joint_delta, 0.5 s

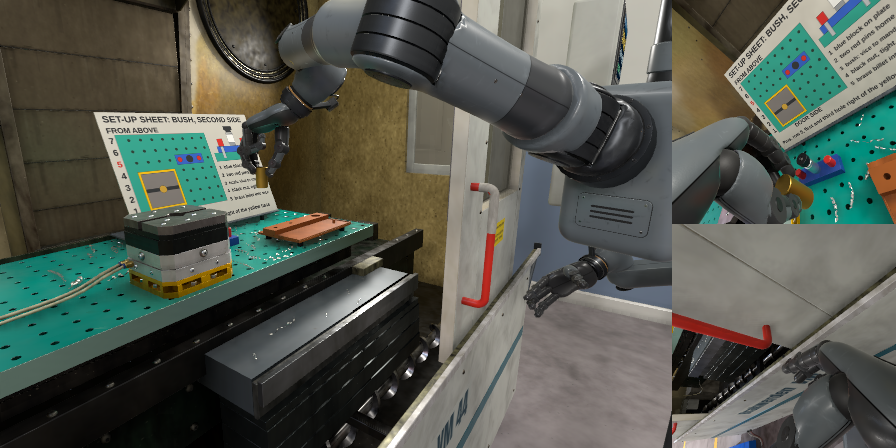R joints -46 26 -7 117 -88 68 -169, 214 -80 840, -37 92 -8, 78 27 -56, 96, tips 17 -13 122, 29 106 123, 6 107 125, -18 107 121. L joints 101 106 -91 101 -112 73 -125, 551 473 1129, 4 19 -98, -78 -60 -15, 16, tips 17 -29 123, 25 -62 124, 6 -61 124, -14 -42 57. Torso joints 647. Base. Camera -202 789 1216, 81 -53 -25, -55 -83 -1

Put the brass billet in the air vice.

Rt500500500i500500500m500500500r500500500 L450584503408533429383485t502485495i499508497m500507497r500500500
